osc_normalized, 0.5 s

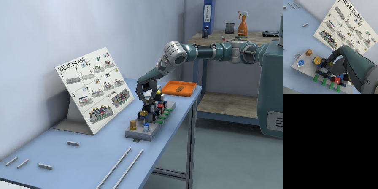R 544 -161 121, 1 1 -100, 100 9 1, 8, tips 16 33 124, 23 52 125, 6 61 125, -10 43 56, -22 42 51. Base. Camera 51 859 556, 42 -84 -34, -89 -45 -1

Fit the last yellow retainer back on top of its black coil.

[0.001, 0.004, 0.013, 0.000, 0.000, 0.000, 0.76, 0.000, -0.073, 0.014, 0.002, 0.026, 0.006, 0.000, 0.051, 0.015, 0.000, 0.000, 0.000, 0.000, 0.000, 0.000, 0.000, 0.000, 0.000]
